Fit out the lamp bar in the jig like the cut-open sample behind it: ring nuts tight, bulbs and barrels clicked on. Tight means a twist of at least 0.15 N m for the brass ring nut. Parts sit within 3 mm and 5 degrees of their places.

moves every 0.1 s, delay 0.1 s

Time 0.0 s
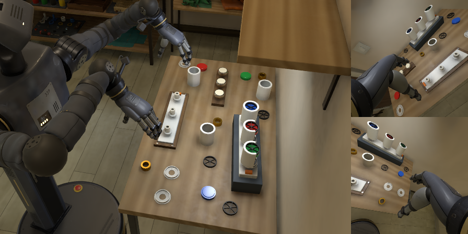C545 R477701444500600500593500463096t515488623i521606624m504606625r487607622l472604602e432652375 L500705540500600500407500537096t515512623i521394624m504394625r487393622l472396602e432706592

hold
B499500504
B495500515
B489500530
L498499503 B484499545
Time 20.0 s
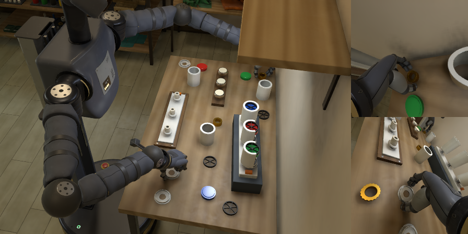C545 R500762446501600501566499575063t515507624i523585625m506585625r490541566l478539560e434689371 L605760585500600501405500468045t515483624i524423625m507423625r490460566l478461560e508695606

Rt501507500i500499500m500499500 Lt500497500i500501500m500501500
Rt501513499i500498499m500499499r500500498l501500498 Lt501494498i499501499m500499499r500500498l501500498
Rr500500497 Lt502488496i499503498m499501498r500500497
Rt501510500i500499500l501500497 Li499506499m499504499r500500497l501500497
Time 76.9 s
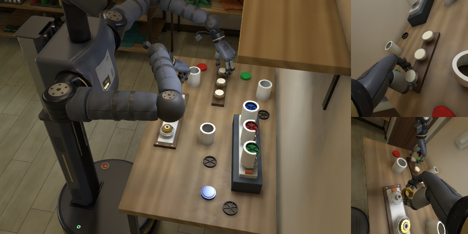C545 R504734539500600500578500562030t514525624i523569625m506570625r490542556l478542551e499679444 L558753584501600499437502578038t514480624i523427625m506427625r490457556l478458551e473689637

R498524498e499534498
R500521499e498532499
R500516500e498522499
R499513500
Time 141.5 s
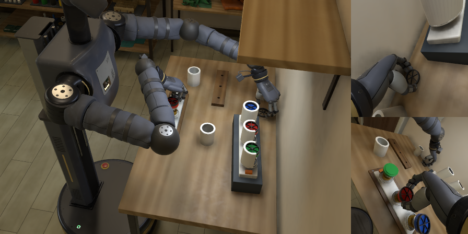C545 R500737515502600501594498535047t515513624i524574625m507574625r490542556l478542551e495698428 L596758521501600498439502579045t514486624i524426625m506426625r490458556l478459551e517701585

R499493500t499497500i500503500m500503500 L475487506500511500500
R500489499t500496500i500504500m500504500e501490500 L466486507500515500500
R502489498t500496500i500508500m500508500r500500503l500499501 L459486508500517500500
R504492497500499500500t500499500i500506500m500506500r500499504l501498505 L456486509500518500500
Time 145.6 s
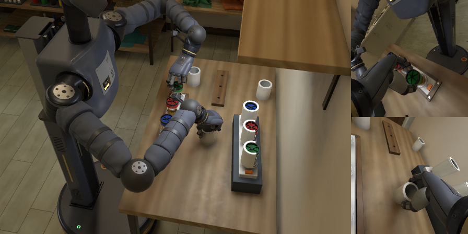C545 R534751485501600501578498563052t515513624i523580625m506580625r490540561l479539555e477702398 L504737539499600498561502579045t514486624i524426625m506426625r490458556l478459551e489693627

R494480501500496500500t502533492i499483497m500484496r500501497l500501498 Lt500502500i499498500m500498500r500501500
R488481502500493500500t502533492l500501498 L500498501t500503500i500496500m500496500
R481478502500490500500e496485492 L500491501t500504500i500496500m500496500
R475474503500487500500r499501498l500501499e495483491 L501484503t500505500i500492500m500492500r500500503l500501501
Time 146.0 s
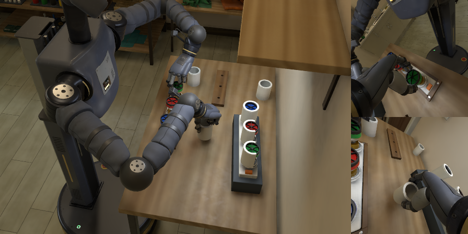C545 R531743486502600501573498568051t515514624i524580625m507580625r490541558l479540552e477699397 L504737539498600498561502579051t514489624i524423626m506423625r490458556l478459551e489693627

R471471503500485500500e494484491 L504486507500498500500t501502500m500493500r500501504l501502505
R469470504500484501500e495485493 L508492514500496500500r500501507l500501504
R469471504500484501500r500502499l500501499e494486492 L513496524500494500500t501503500i500494500m500494500l500501503
R469471505500484500500e495486494 L519499534500492500500t500503500r500500504l500500502
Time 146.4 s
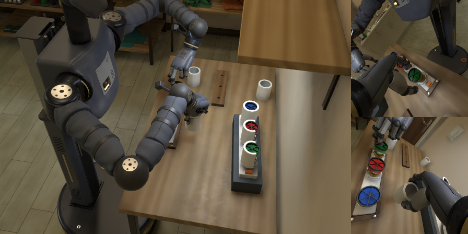C545 R518730487501600501556498583051t515514624i524580625m507580625r490541556l478541551e475692393 L506732543499600498558502581061t515492624i524416626m506416625r490460562l478460555e487692629

R468472505500484500500 L523504542500491500500r500500502
R468474504500484501500 L525507546500490500500r500500502l501500502
R469476504500484501500 L525510546501490500500
R470478504500485501500 L524511543501490500500l500500502
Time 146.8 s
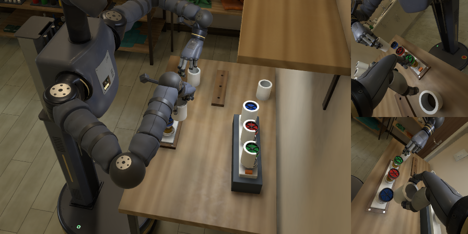C545 R505719489501600502535498594051t515514624i524580625m507580625r490543556l478542551e473686391 L516733561499600498546503589068t515495624i524412626m506412625r490460565l479460557e476689636

R476483503500488501500 L519510534501492500500
R483488502500492500500 L514507524501495499500
R491494501500496500500 L507503512
L502501504500499500500l501501501
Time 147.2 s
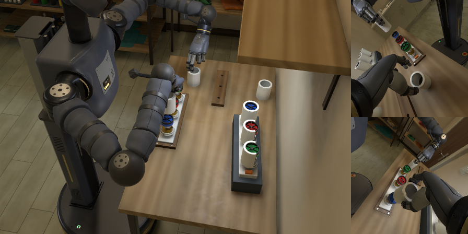C545 R495712490501600502520498598051t515514624i524580625m507580625r490543556l478542551e473684390 L523737575499600498537502593068t515495624i524412626m506412625r490460566l478460559e471688638

hold
hold
R501512503496500502500t503530493i498484498m500486497 L500511499
R502524506491500503500t502526494i498486498m500487497 L500522499
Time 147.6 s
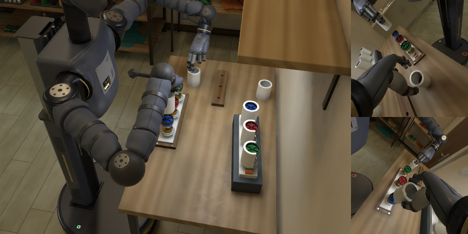C545 R495713490501600501520499598051t515514624i524580625m507580625r490543556l478542551e473684390 L524738575499600498536502593068t515495624i524412626m506412625r490460566l479461560e470688638

R502526507491500502500t502523496i498488499m500489498 L500528500
R502521505493500501500t502521497m500490498e510498510 L500527501
R500515502t501520497i499489499e504499503 L499520500
R499508499t501519497m500491498e500502499 L499511499t500496500i500503500m500504500
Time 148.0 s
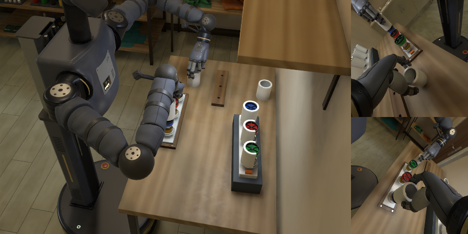C545 R496723492497599489519511597052t515513625i524580626m507580625r490543556l478542551e478684396 L524749575499600498536502593068t515495624i524412626m506412625r490460566l479461560e471690638

R498504496t501518497i499490498e497504498 L499505499t500488500i500511500m500512500
R499502495i499491499 L500502499i500511500m500512500
R499501495504500499500t501517498m500492499 Lt500498500i499500500m500501500
R499503495507500498500 Lt501495499i499500499m500500499r500500499l500499499
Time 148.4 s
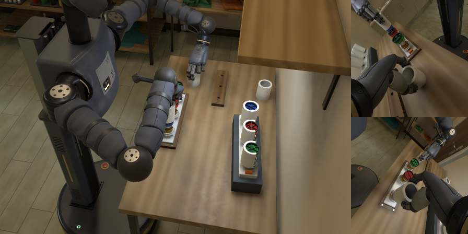C545 R496725491498599490519510598052t515513624i524580625m507580625r490543556l478542551e477685395 L523751575499600498537502593054t515488625i524419626m506420626r490460566l479461560e471691638

R499505494508500498500 Lt501489499i499503500m500503499r500500497l500500497
R499506496507500499500 Lt501486499i500506500m500506499l501500497
R499509498t501516498 L500500500t500488499i500506500m500507499r500500497l501500497
R500511500501500500500 Lt500486498i500509499m500509498r500500497l501499497
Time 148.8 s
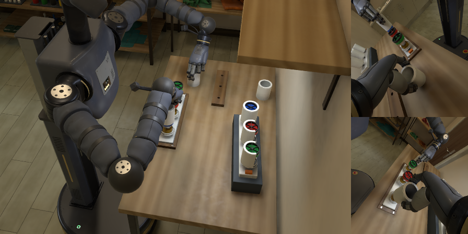C545 R495727489500600501520499598052t515513624i524580625m507580625r490543556l478542551e472690390 L523751575499600498536502593053t515486624i524418626m506419625r490460563l479461557e471691638

R500509501
R500505501 Lr500500497l500500498
Lr500500497l500500498
hold
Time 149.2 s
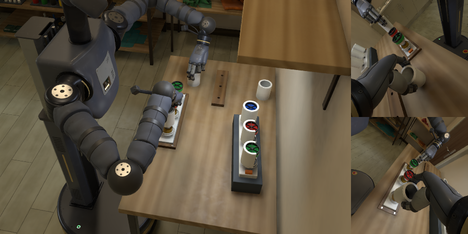C545 R495730489500600501520499598052t515513624i524580625m507580626r490543556l478542551e471692389 L524751575499600498536502593052t515487624i524419625m506420625r490460560l479460554e471691638

R500501500t501522497i499489499m499490498l500500501
R501511501t503539490i498480497m499482495r500500501l501499501 Lm500508499r499499498l500499499
R501522501t506554478i497471493m499474490
R500524501m499473490
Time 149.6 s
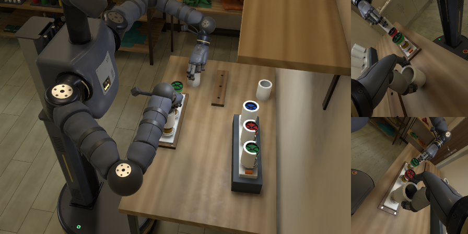C545 R495733490500600501520499598051t515514625i524580626m506580626r490543556l478541551e471693389 L524751575499600498536502593052t515487624i524419625m506420625r490459558l479460552e471691638

R500520500t506554477i497470492m499472490r500500499l500501500 Lr500499499l500499499
R500516500t505552479m500473491
R500513500t504546483i498474494m501477492l500501499
R499513499t502538488i499479496m501481494r500501499 Lt501485498r500498499
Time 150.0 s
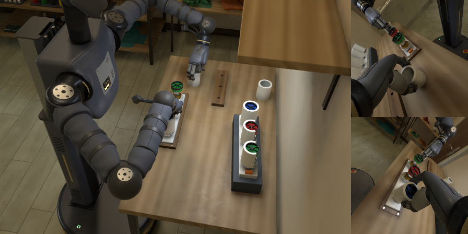C545 R496740490500600501520499598050t516515625i523580625m506579625r490543556l478542551e470698389 L523751575499600498537502593052t515487624i524419625m506420625r490458557l478458551e471691638

R499515499t501531492i499483497m500485496l500500499
R500516499t501523496i499488499m500490499r499501499
R500517498t501516498i499492499m500493499
R499514498t502515498i499493499m500494499
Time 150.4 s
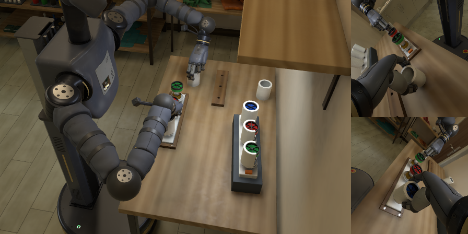C545 R496744490501600501520499598051t514513624i524580625m507579625r490544555l478542550e469700390 L523751575499600498536502593052t515487624i524419625m506420625r490457556l478458551e471691638

Rt502521497i499489499m499491498r500499501
R498505499t503534492i499483497m499485496l501499501
R498501499t505550483i498474495m499477493r500499502
R499497499t507554478i497471493m499474491r500500501e501495500
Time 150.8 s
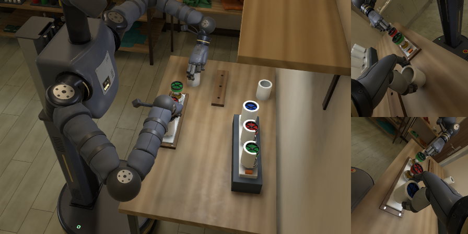C545 R496745490501600501520499598051t514514624i524580625m506579625r490543556l478542551e469701390 L523751575499600498536502593052t515487624i524419625m506420625r490457556l478458551e471691638

R499495499t507554478m499473491e501494500
R499495500t507551479m500474491l500501500e501495500
R499495500t506546484i498475495m500478493
Rt505538489i498479496m500481495r500501499l500501499
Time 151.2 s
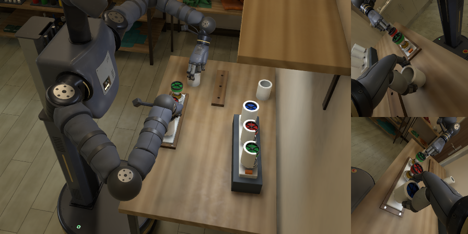C545 R496744490500600501520499598050t514515624i524580625m506579625r490543556l478542551e469699389 L524751575499600498536502593052t515487624i524419625m506420625r490457556l478458551e471691638

Rt503530493i498483497m500485496
Rt502520497i498489499m500490498 L499498500t502482497i498509499m500509498
R499498500t501507500i500496500m500496500 L498490499t503471494i498514498m500514496r500500501
Rt501500500i501501500m500501500r500499501l500500501 L498481497t503468493i498516498m500516496
Rt500499500i501502500m500502500 L495478492t503467492i498517497m500517496r499500500
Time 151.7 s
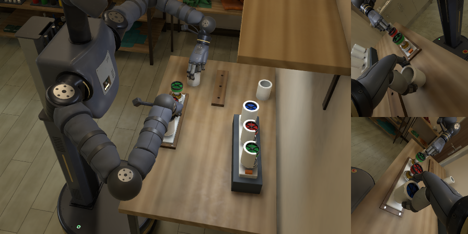C545 R496744490500600501520499598052t514513625i524581626m506579626r490544556l478542550e469699389 L523750575499600498536502593052t515486624i523419625m506420625r490457556l478458551e471690638

R499496500t500498499i500504500m500503499 L492478487
R499488500t500497500i500504500m500504500 L488474479r500500499
R499478500500502500500t501489499i499509500m500510500r500499502l500500501 L485470472
R499471497500504500500t501493500i499506500m500506500r500498506l501497503 L482466468e507495498
